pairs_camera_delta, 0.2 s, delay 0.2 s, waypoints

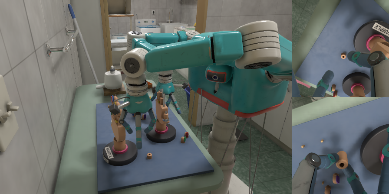R 86 45 963, 1 91 42, -75 28 -59, 11, tips 0 -12 123, 89 0 115, 0 13 123, -87 0 116. L -23 102 643, 1 91 41, -100 3 -5, 35, tips 0 24 123, 96 0 108, 0 -24 123, -96 0 108. Base. Camera 526, -1 -91 -41

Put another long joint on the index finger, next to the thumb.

R: position x=-3 y=-78 z=-54 rotation rx=+0.0 ry=+0.4 rz=+0.2 grip=-11 thumb thumb_x=+0 thumb_y=+5 thumb_z=-2 index index_x=-5 index_y=+0 index_z=+3 middle middle_x=+0 middle_y=-6 middle_z=-2 ring ring_x=+2 ring_y=+0 ring_z=+1 | L: position x=+0 y=+0 z=+0 rotation rx=+0.1 ry=+0.6 rz=+0.3 grip=-1 thumb thumb_x=+0 thumb_y=-1 thumb_z=+0 index index_x=+0 index_y=+0 index_z=+0 middle middle_x=+0 middle_y=+0 middle_z=+0 ring ring_x=+0 ring_y=+0 ring_z=+0 | base forward=-1 left=+0 turn_left=+0.0
